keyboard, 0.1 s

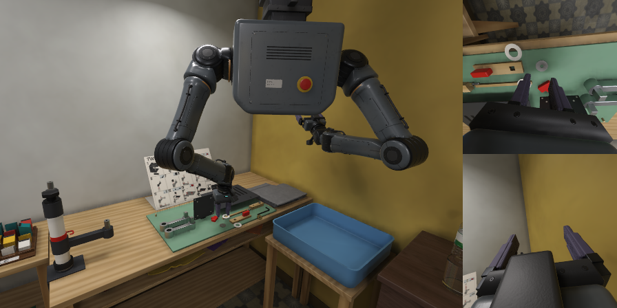R 392 108 1220, -10 -39 92, 99 -6 9, 94. L -28 561 1003, -5 99 14, -94 0 -35, 38. Base. Camera 1394, 1 26 97, 100 -2 0

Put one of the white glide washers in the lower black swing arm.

L> d9 w4 l1
